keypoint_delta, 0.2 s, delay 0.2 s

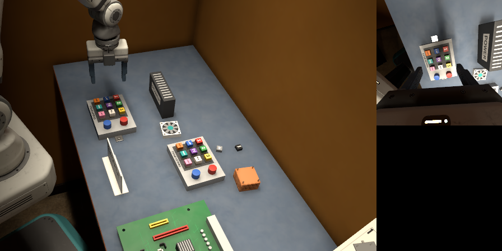R -157 732 892, 0 100 -1, 96 0 27, 80. Camera 880, 8 71 70, 99 -12 0

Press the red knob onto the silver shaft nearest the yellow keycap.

done
